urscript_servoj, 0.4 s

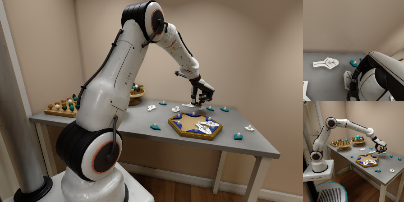R joints -9 27 87 -39 38 35, 785 75 55, 4 -1 -100, 96 -27 4, 0, tips 24 50 154, 26 81 156, 9 62 97, -14 58 87, -31 57 78. Torso joints 360. Base. Camera -46 -300 361, 68 66 -32, 70 -71 3
servoj([-0.1580, 0.4769, 1.5208, -0.6820, 0.6551, 0.6171])
rq_move(254)
set_thumb([0.024, 0.050, 0.154])
set_index([0.026, 0.081, 0.156])
set_middle([0.009, 0.062, 0.097])
set_ring([-0.014, 0.058, 0.087])
set_little([-0.031, 0.057, 0.078])
set_torso([0.360])
set_base([0.000, 0.000, 0.0000])

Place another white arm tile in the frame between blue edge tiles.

servoj([-0.1099, 0.2384, 1.8236, -0.3602, 0.4821, 0.2219])
set_thumb([0.024, 0.052, 0.154])
set_index([0.026, 0.079, 0.155])
set_ring([-0.015, 0.058, 0.086])
set_little([-0.030, 0.057, 0.078])
